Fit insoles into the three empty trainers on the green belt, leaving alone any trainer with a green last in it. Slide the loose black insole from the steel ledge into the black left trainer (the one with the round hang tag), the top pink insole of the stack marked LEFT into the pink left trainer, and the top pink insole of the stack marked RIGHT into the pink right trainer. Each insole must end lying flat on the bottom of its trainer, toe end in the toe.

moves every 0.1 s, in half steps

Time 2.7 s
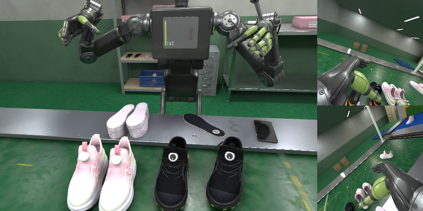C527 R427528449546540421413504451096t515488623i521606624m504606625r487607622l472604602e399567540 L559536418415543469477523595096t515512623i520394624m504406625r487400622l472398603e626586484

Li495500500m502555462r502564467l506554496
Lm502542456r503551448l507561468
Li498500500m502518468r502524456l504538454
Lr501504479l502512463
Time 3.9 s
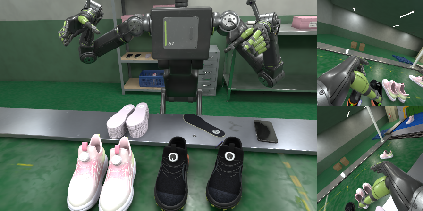C527 R427528449546540421413504451096t515488623i521606624m504606625r487607622l472604602e399567539 L556539418417550475487526596072t515512623i516395624m506456575r490460566l479461559e625586482

L471522502494518480500e493496485
L465526505494522475500e491496482
L464530506492526472500e487496480
L460532508491530470500e488494477
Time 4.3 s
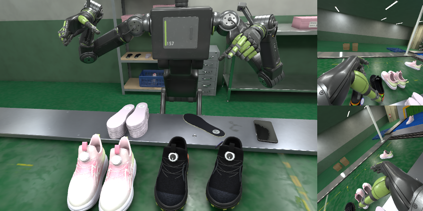C527 R427528449546540421413504451096t515488623i521606624m504606625r487607622l472604602e399567539 L548546420425565486510532594072t515512623i516395624m506456575r490460566l479461559e623585479

L456538513489534467500e487492475
L455540514485538465500e486490474
L454542517484542463500e485490472
L455544519481548462500e484488470
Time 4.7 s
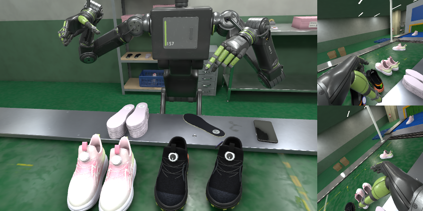C527 R427528449546540421413504451096t515488623i521606624m504606625r487607622l472604602e399567539 L539555423441580496541535584072t515512623i516394624m506456575r490460566l479461559e620583473

L457544522478552462500e481486470
L458546524477556463500
L459548526475560464500
L463550528472564463500
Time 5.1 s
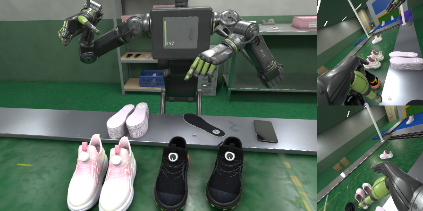C527 R426528449546540421413504451096t515488623i521606624m504606625r487607622l472604602e399567539 L530568429470595500584527546072t515512623i516394624m506456575r490460566l479461559e616580466

L469548529471566466500
L473548529473570468500e481474467
L478548526473574468500e483470466
L484548524472576470500e480470468
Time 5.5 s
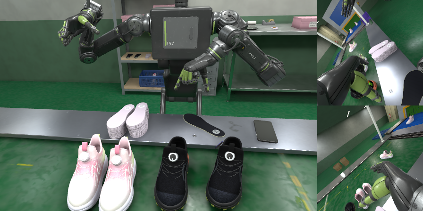C527 R426528449546540421413504451096t515488623i521606624m504606625r487607622l472604602e399567539 L525579434493599489599506491072t515512623i516394624m506456575r490460566l479461559e611574459

L486548523474578474500e478470469
L492546521478580476500e481468470
L497544518480580480500e479466471
L502542515484580482500e478468473
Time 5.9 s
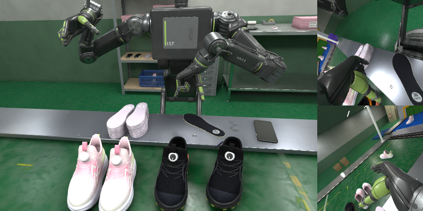C527 R426528449546540421413504451096t515488623i521606624m504606625r487607622l472604602e399567539 L523590437500597475576484437072t515512623i516394624m506456575r490460566l479461559e607567452

L506540513487578482500e480466475
L511538510490576485500e481464477
L516536507494576487500e482464478
L518534505497572488500e483466480
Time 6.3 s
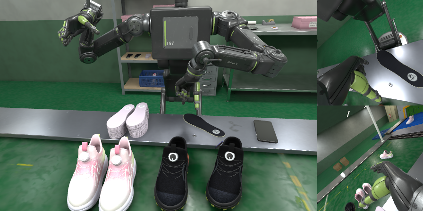C527 R426528449546540421413504451096t515488623i521606624m504606625r487607622l472604602e399567540 L526598438495595470526473408072t515512623i516394624m506456575r490460566l479461559e602560447

L521530503500568488500e483462480
L524528501505564490500e484462482
L528524499508560490500e483464485
L529520498509556492500e485468488
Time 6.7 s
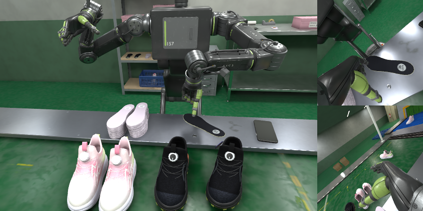C527 R426528449546540421413504451096t515488623i521606624m504606625r487607622l472604602e399567539 L530604439491597477484475404072t515512623i516394624m506456575r490460566l479461559e599552443

L530516495510552494500e489470490
L530514495513546494500e489468490
L530510495513540494500e486466490
L530508495514536496500e491474494
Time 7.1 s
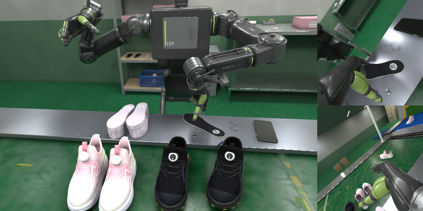C527 R426528449546540421413504451096t515488623i521606624m504606625r487607622l472604602e399567539 L537608438490599491448487416072t515512623i516394624m506456575r490460566l479461559e596545441

L529506494514532496500e492480495
L527502495512528497500e492480495
L524502497511524498500e492478495
L521500496511518498500e493482497
